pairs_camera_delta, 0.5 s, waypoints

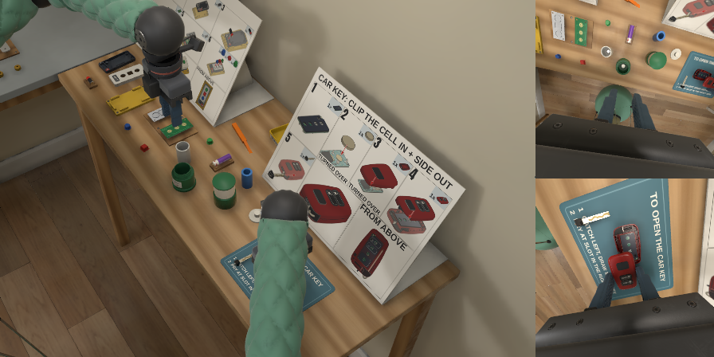R 27 199 1250, -1 65 76, 83 -41 37, 39. L -197 -130 1272, -1 65 76, 59 62 -52, 27. Base. Camera 1116, 1 -65 -76

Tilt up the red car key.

R: position x=+6 y=-14 z=+12 rotation rx=+0.0 ry=+0.7 rz=+0.2 grip=-7 | L: position x=-1 y=+0 z=-1 rotation rx=+0.0 ry=+0.1 rz=+0.0 | base forward=+0 left=+0 turn_left=+0.0
